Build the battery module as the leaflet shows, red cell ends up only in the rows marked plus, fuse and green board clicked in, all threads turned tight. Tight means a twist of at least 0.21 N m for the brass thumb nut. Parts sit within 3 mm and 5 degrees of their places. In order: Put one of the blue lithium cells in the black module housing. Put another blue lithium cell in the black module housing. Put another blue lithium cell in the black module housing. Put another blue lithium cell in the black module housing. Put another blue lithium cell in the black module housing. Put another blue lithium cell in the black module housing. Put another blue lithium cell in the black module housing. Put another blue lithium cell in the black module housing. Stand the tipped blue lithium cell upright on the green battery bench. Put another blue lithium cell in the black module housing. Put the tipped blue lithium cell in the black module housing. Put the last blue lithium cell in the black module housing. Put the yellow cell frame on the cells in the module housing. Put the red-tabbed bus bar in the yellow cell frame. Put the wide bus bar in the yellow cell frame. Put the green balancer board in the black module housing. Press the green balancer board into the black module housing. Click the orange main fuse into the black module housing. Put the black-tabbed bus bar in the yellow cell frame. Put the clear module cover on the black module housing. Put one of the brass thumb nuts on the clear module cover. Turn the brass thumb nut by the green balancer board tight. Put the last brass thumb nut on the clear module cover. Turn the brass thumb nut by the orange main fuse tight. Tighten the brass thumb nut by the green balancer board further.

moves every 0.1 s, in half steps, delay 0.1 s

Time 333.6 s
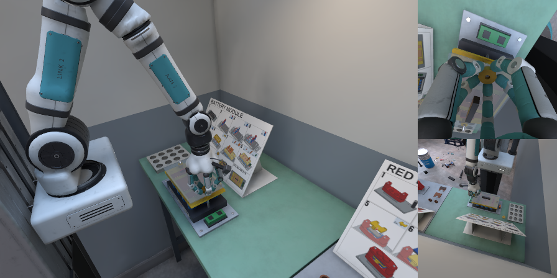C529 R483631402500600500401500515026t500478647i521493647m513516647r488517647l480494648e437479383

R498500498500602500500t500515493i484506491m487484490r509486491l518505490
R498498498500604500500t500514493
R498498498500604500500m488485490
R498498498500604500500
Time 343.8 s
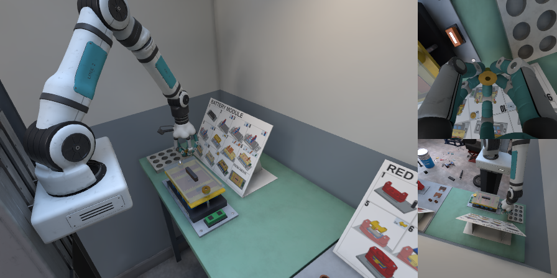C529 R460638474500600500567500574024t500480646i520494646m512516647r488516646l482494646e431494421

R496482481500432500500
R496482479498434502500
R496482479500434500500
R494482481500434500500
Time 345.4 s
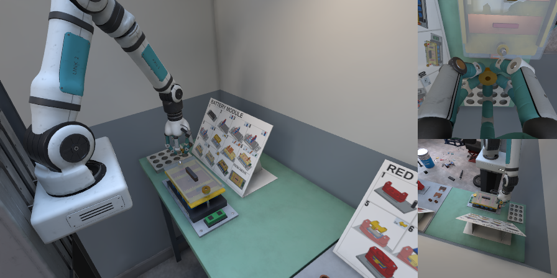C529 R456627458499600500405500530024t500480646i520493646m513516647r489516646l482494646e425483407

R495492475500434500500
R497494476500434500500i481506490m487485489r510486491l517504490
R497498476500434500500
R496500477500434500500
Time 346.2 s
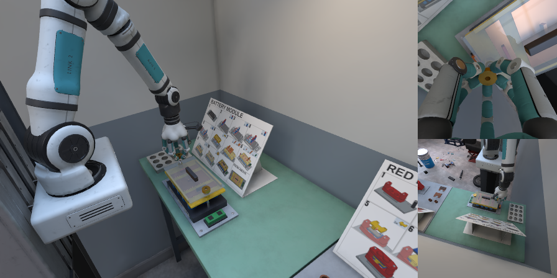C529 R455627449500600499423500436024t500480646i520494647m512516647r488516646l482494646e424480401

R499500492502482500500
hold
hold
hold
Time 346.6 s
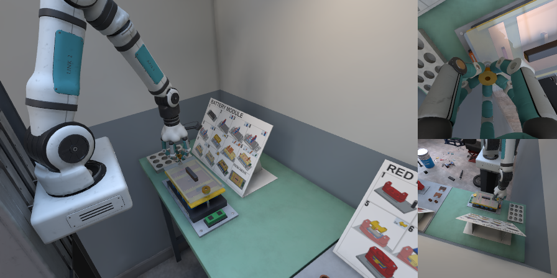C529 R455627448500600500429500430024t500480646i520494647m512516647r488516646l482494646e424480401

Rt501513493i481505489m489484489l517506490
R500500498
R500504496
R500508496
R500510496
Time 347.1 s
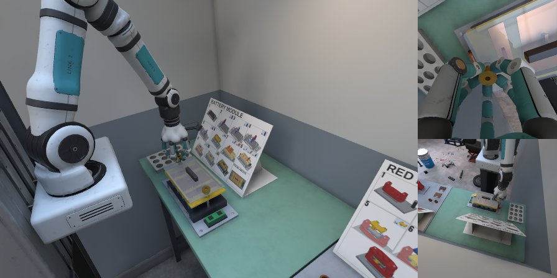C529 R455628448500600500429500430024t500480646i520494647m512516647r488516646l482494646e424480401

R500510498
R498510498
R498508498
R498504496
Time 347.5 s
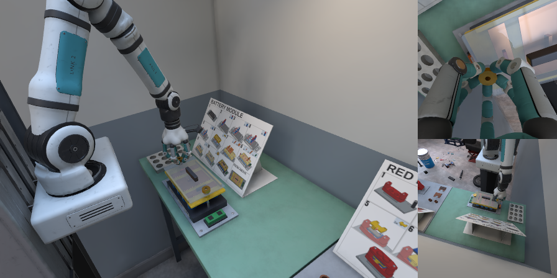C529 R455631448500600500429500430024t500480646i520494647m512516647r488516646l482494646e425481403

hold
R498500498
hold
R498500498500504500500
R498500498500540500500t501513494i482504490m488485490r510487492l516505491
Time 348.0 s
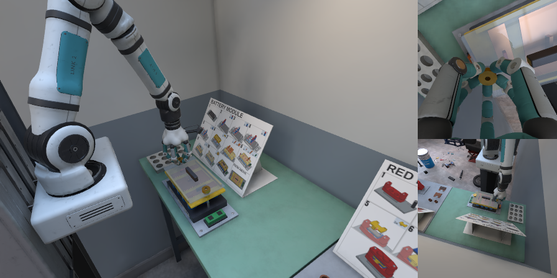C529 R455631448500600500429500430024t500480646i520493646m512516646r488516646l482494646e426482404

R498500498500580502500
R498500498500602502500
R498500498500606500500
R498500498500606500500t501512493m488487490r509488492
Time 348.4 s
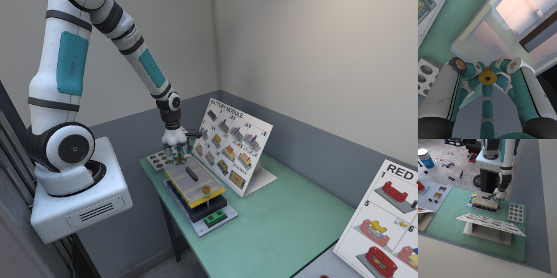C529 R455631448500600500404500472024t500480647i520493647m513516646r489516646l482494646e426482404

R498500498500606500500
R498500496500608500500
R498498498500608500500
R498498498500606500500t501512494i483506491m488487491l516504491
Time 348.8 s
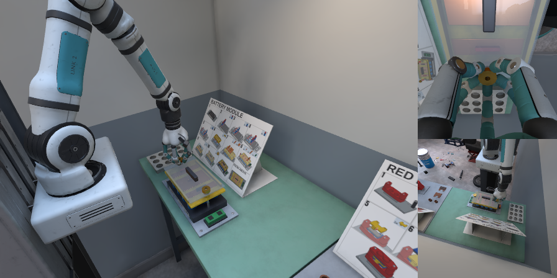C529 R455631448500600500417500556024t500480646i519493646m512516646r488516646l482494646e426482404

R498498498500606500500
R498498498500606500500
R498498498500606500500
R496498498500606500500
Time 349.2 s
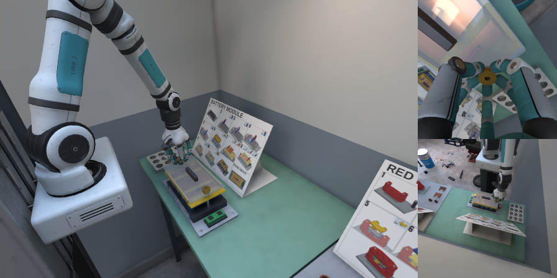C529 R455631448500600500481500598024t500480646i519493646m511516646r488516646l482493647e426482404

R496498498500608500500
R498498498500608500500
R498498498500606500500t501513494i483504491m491486491l516506491
R498498498500606500500
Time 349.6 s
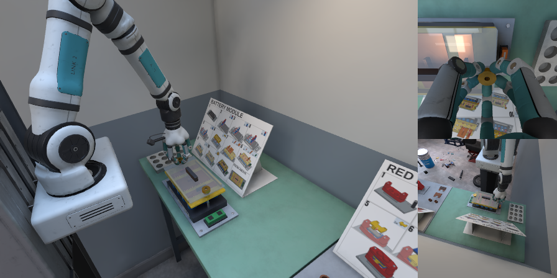C529 R455631448500600499548501588024t500480646i519494646m511516646r488516646l481493647e426482404

R498498498500606500500
R498498498502608500500
R498498498502608500500
R498498500500606500500
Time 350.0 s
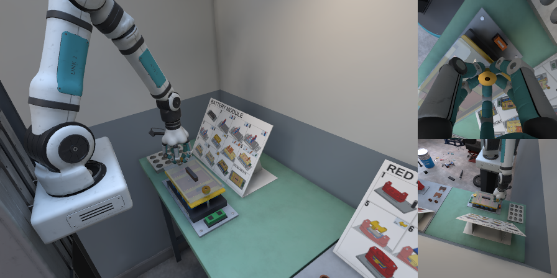C529 R455631448500600500598500518024t500481646i519494646m512516646r488516646l481494647e426482404

R498498500500606500500
R498498498500606500500
R498498498500606500500
R498498498500608500500
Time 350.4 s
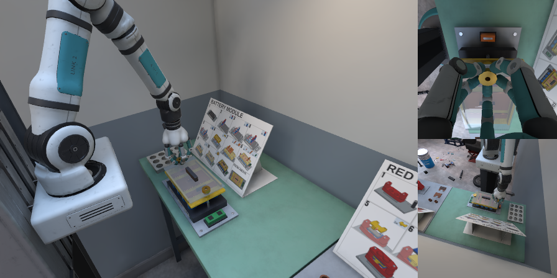C529 R455631448499600500583500444024t500481646i519494646m512516646r488517646l481495646e426482404

R498498498500608498500
R498498498500606498500t501511494m489486491r510486491l516503491
R498498498500606500500
R498498498500606500500
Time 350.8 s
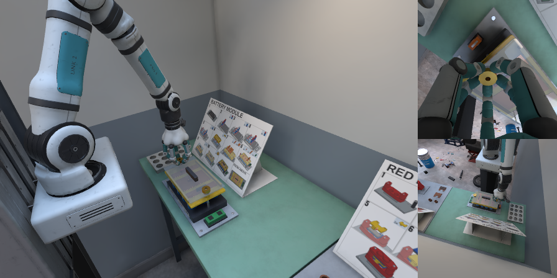C529 R455631448500600500527500404024t500481646i519494647m513516647r488517646l482495646e426482404

R498496498500602500500
R498496498500566500500
R498498498500526500500
hold
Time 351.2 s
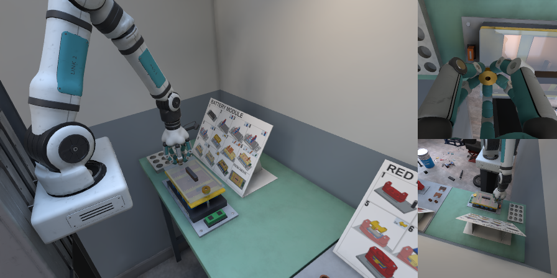C529 R455631448500600500460500408024t500480646i520493647m513516647r488516646l482494646e426482404

hold
R498496498500494500500t501510495i486504492m490489492r508490493l513503493
R498498498500490500500t500504499i494502498m496496498r503496498l505501498
R498498498500488500500t500499500i500499500m501500500r500501500l499500500
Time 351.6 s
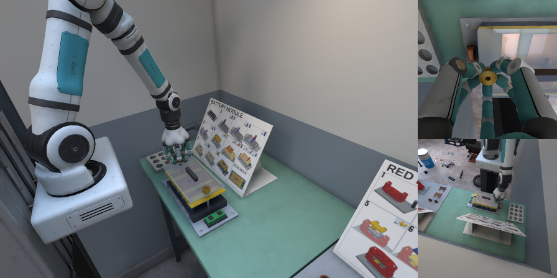C529 R455631448500600499461499408024t500480646i520494647m512516647r488516646l482494646e426482404

R500498498500480502500i500499500m501500500
R500498498500448502500i500499500m501500500r500501500
R500498498502414500500t500499499i500500499m500500499r500501499l499500499
R498498498502398500500t500497499i502499499m501502499r499502499l498500499
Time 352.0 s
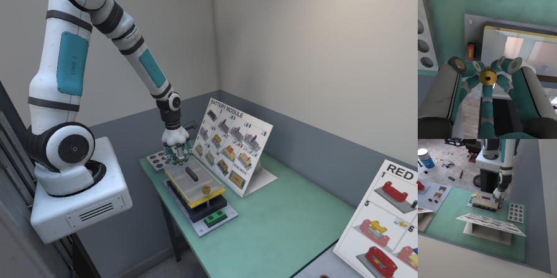C529 R455631448500600499480499402028t500479647i522493647m514518647r487518647l480493647e426482404

R498498496500396500500t500494500i505499500m503504499r497504500l494498500
R500498498500396500500i504499500
R500498498502396502500
R500498498502396502500m500501500
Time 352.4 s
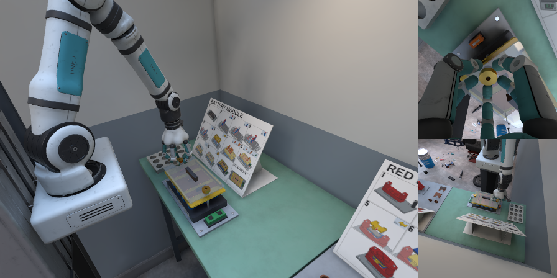C529 R455631448500600499562500421037t500473646i525492647m516522646r485521646l475492646e426482404

R500498496500396500500
R498498496500394500500
R498498498500394500500
R500498498502396500500
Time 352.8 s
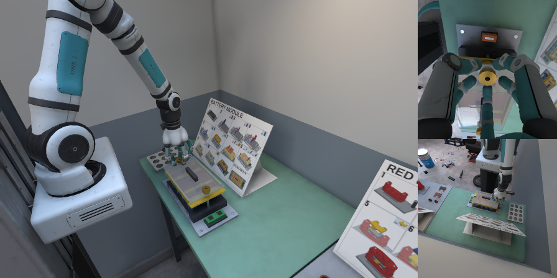C529 R455631448500600499599500488038t500473646i526492647m516522646r484522647l474491647e426482404

R500498498502396500500
R500498496500396500500
R498498498500396500500
R498498498500396500500
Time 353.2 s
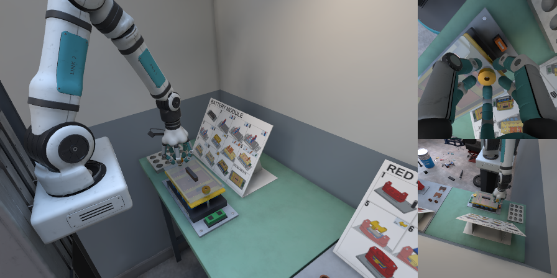C529 R455631448500600500579500561038t500473646i526492647m516522646r484522647l474491647e426482404

R500498498500396500500
R500498498500396500500
R498498498500396500500
R498498496500394500500
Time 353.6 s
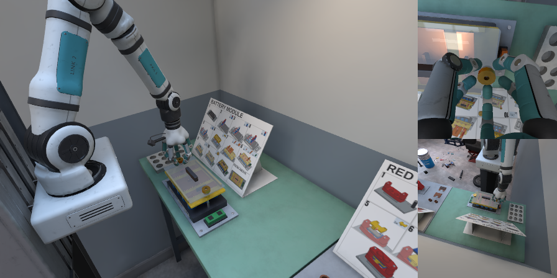C529 R455631448500600500523500597038t500473646i526492647m516522646r484522647l474491647e426482404

R500498496500394500500
R500498498500396502500
R498498498500396502500
R498498498502396500500
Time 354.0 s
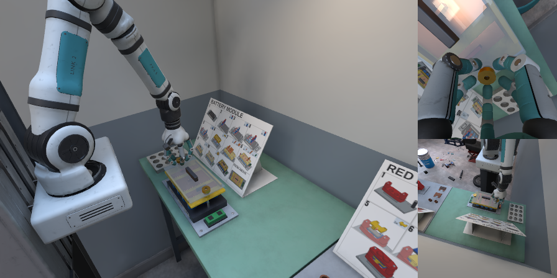C529 R455631448500600499447500585038t500473646i526492647m516522646r484522647l474491647e426482404

R500498496502396500500
R500498496500396500500
R500498498500396500500
R498498498502396500500
